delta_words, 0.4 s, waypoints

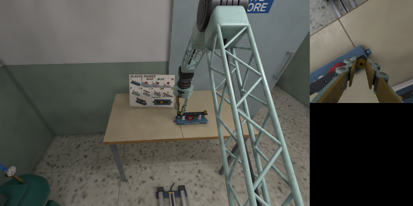R 200 750 823, 0 100 0, -83 0 56, 27. Camera 1670, 0 63 78, 100 0 0

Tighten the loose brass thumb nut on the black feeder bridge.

R left 1 up 1 cw 39 close 26
